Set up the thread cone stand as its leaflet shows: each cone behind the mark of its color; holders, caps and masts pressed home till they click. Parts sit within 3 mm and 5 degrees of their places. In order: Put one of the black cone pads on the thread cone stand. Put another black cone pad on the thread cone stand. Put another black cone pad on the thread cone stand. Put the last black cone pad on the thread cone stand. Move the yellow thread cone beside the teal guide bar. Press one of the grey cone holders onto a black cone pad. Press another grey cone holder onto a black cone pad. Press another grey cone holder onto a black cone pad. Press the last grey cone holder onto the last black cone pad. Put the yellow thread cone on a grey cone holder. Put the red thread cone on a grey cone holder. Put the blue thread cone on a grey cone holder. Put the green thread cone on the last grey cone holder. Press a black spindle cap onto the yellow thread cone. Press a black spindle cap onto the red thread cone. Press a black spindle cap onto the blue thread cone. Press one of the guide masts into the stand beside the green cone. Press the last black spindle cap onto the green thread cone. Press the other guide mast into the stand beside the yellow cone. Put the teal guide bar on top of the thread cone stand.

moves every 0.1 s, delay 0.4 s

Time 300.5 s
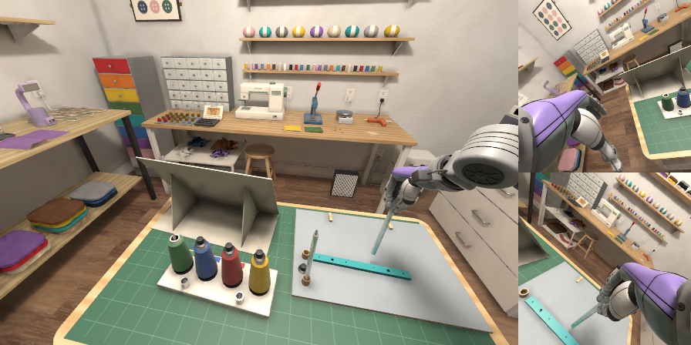C533 R578582342502600503504497600002t515540624i524557625m506556625r490543555e621535255 L392536291500600500512500401073t515497627i524409626m506409625r490460566e374528208

L547525520501513500500t500489500i500512500m500505500
L546524521501514500500t500489500i500507500m500505500
L546525520500514499500t500489500i500505500
L546525520500514499500t500500499i500503499
L547525520501515500500t500496499i500504499m500504499r500500499e510497538
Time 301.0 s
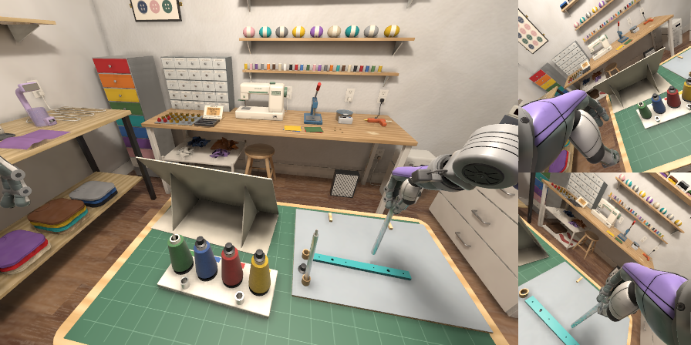C533 R578582342502600503504497600002t515540624i524556625m506556625r490543555e621535255 L414548300500600499493499400049t515490624i524424626m506427626r490460566e374526217

L545524520501515500500t500496500i500500499m500501500r501500500e512497539
L545524520500515500500t500496500i500499500e515500540
L546525521500516499500t500500501r500500501e518505542
L547526521501516499500t500497499i500502500m500502499r499500500e521508542
L545525521501515500500t500498500i500500501m500499500e523509540
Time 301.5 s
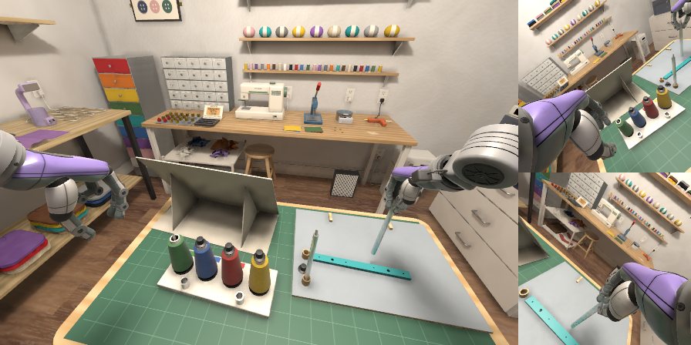C533 R578582342502600503504497600002t515540624i524556625m506556625r490543555e621535255 L439561311500600499467499406031t515479624i524434625m506433625r490460566e378525236

L545524520501515500500i500499500m500499500e527508539
L546525520501515500500
L546525521501515500500
L546525521500515499500
L545524521501514499500
